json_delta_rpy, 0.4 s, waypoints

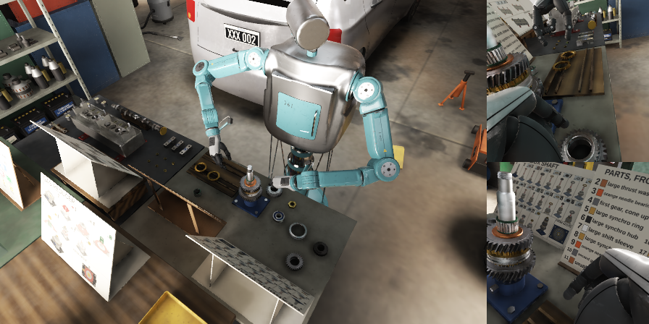R 402 -200 132, -11 49 -87, 97 24 1, 28, tips 15 17 124, 15 76 125, 7 44 74. L 339 49 67, -39 -22 -89, -48 88 0, 59, tips 15 5 125, 15 -94 127, 6 -44 74. Base. Camera 1075 396 1105, -54 -40 -74, -56 83 -4

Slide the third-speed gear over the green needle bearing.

{"right": {"position": {"x": -0.5, "y": 0.1, "z": -0.4}, "rotation": {"roll": -0.1, "pitch": 0.2, "yaw": 0.1}, "grip": 0.38, "thumb": {"thumb_x": 0.0, "thumb_y": -7.0, "thumb_z": 0.0}, "index": {"index_x": 0.0, "index_y": 7.5, "index_z": 0.0}, "middle": {"middle_x": 0.0, "middle_y": 0.0, "middle_z": 0.1}}, "left": {"position": {"x": 2.2, "y": -11.1, "z": -11.0}, "rotation": {"roll": -0.2, "pitch": 0.5, "yaw": 0.7}, "thumb": {"thumb_x": 0.0, "thumb_y": 0.3, "thumb_z": -0.1}, "index": {"index_x": -0.1, "index_y": -3.9, "index_z": -2.0}, "middle": {"middle_x": 0.0, "middle_y": -0.2, "middle_z": 0.0}}, "base": {"forward": 0.0, "left": -0.1, "turn_left": 0.0}}
